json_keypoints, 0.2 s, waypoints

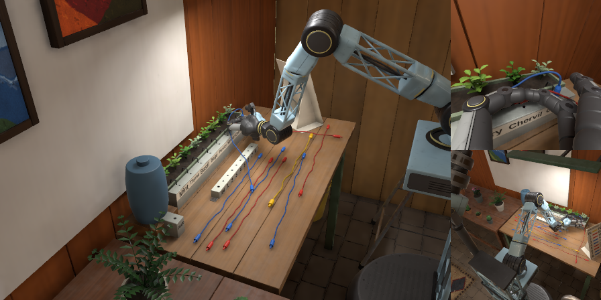R 906 -102 902, 90 -39 -18, -40 -92 -1, 0, tips 0 -12 156, 30 94 176, 0 5 159, -30 98 175. Base. Camera 168 1403 1750, 40 -76 -51, -90 -44 -3
{"arm": {"points": [798.1, -54.9, 924.5, 910.3, -92.8, 902.4, 902.3, -111.1, 902.2], "thumb": [0.0, -11.8, 156.5], "index": [30.3, 94.3, 176.1], "middle": [0.0, 5.2, 159.0], "ring": [-30.3, 97.7, 174.7]}, "base": [0.0, 0.0, 0.000]}

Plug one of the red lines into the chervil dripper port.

{"arm": {"points": [775.6, -48.6, 931.0, 887.2, -85.5, 904.7, 879.3, -103.9, 904.8], "thumb": [0.0, -3.8, 151.5], "index": [30.3, 101.3, 173.2], "middle": [0.0, -7.8, 149.0], "ring": [-30.3, 101.7, 172.7]}, "base": [0.1, 0.0, 0.000]}
